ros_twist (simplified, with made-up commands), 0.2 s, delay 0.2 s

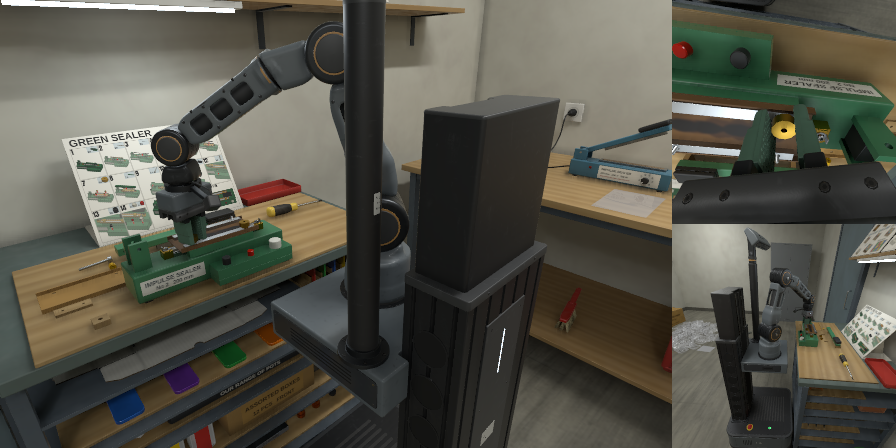R 326 276 119, 0 0 -100, -27 96 0, 22. Base. Camera -452 576 467, 68 -62 -39, -68 -74 -2

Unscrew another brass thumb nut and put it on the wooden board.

twist: {linear: {x: -0.001, y: 0.001, z: 0.005}, angular: {x: 0.02, y: -0.02, z: 0.04}}
gripper: {position: 0.012}
cmd_vel: {linear: {x: 0.000, y: 0.000}, angular: {z: 0.00}}
